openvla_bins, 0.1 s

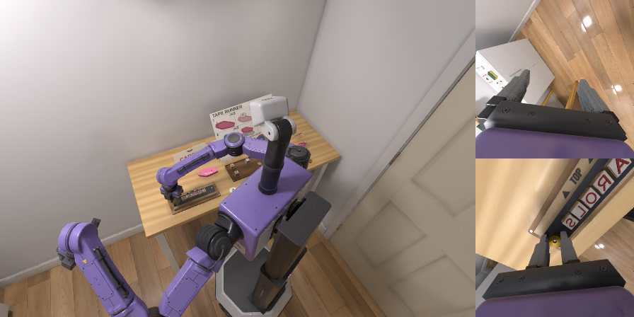R -317 213 1241, -4 65 76, 95 25 -17, 24. L -525 345 807, -44 62 65, 85 53 7, 94. Base. Camera 1142, 4 -65 -76

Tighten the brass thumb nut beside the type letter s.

128 128 128 127 154 159 0 128 128 128 128 128 128 255 128 128 128
